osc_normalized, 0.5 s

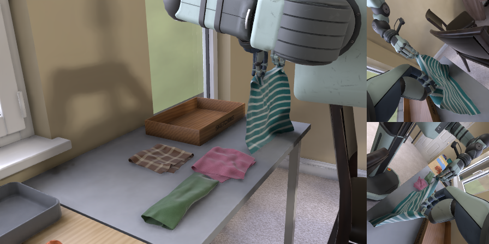R 334 -437 1002, 1 4 -100, 3 100 4, 0, tips 14 36 102, 17 48 105, 3 48 105, -10 43 102. L 335 -238 999, 0 -4 -100, -3 100 -4, 0, tips 13 -37 102, 18 -47 105, 4 -45 104, -10 -42 102. Base. Camera -79 778 1223, 54 -77 -33, -82 -56 -4

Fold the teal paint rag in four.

[0.252, 0.000, -0.118, 0.000, 0.000, 0.000, 1.00, 0.000, 0.000, 0.000, 0.000, 0.000, 0.000, 0.000, 0.000, 0.000, 0.000, 0.000, 0.000, 0.251, -0.002, -0.115, 0.000, 0.000, 0.000, 1.00, 0.000, 0.000, 0.000, 0.000, 0.000, 0.000, 0.000, 0.000, 0.000, 0.000, 0.000, 0.000, 0.000, 0.000, 0.000]
